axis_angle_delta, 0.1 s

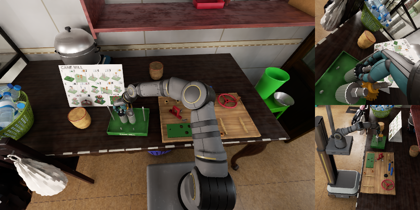R 489 332 890, -2 2 -100, 30 95 1, 28, tips 12 19 104, 17 60 105, 3 61 105. Base. Camera 15 154 1543, 61 -4 -79, -7 -100 0

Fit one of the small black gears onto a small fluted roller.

position: 0.0 0.0 1.1; gripper: 3.8; thumb: 0.0 -0.5 0.0; index: 0.0 0.4 0.0; middle: 0.0 0.4 0.0
base: 0.0 0.0 0.0
